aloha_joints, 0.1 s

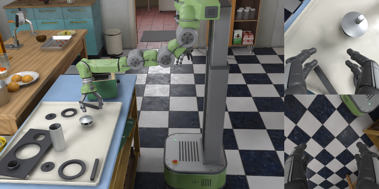R joints 92 -19 65 50 139 119 1, 65 -597 724, 0 0 -100, 69 72 0, 126, tips 18 -74 147, 18 74 147, -18 74 147, -18 -74 147. L joints 2 43 31 16 19 -122 -110, 633 316 826, -16 39 -91, 86 51 7, 80, tips 18 47 147, 18 -48 147, -18 -48 147, -18 48 147. Torso joints 640. Base. Camera 142 1792 1756, 11 -86 -49, -99 -10 -5
[0.038, 0.747, 0.548, 0.277, 0.324, -2.122, -1.927, 0.63, 0.018, 0.047, 0.147, 0.018, -0.048, 0.147, -0.018, -0.048, 0.147, -0.018, 0.048, 0.147, 1.613, -0.326, 1.138, 0.872, 2.434, 2.083, 0.015, 1.00, 0.018, -0.074, 0.147, 0.018, 0.074, 0.147, -0.018, 0.074, 0.147, -0.018, -0.074, 0.147, 0.640, 0.000, 0.000, 0.000]

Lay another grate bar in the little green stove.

[0.038, 0.741, 0.561, 0.277, 0.331, -2.128, -1.919, 0.62, 0.018, 0.045, 0.147, 0.018, -0.046, 0.147, -0.018, -0.045, 0.147, -0.018, 0.046, 0.147, 1.613, -0.325, 1.138, 0.872, 2.434, 2.083, 0.015, 1.00, 0.018, -0.074, 0.147, 0.018, 0.074, 0.147, -0.018, 0.074, 0.147, -0.018, -0.074, 0.147, 0.640, 0.000, 0.000, 0.000]
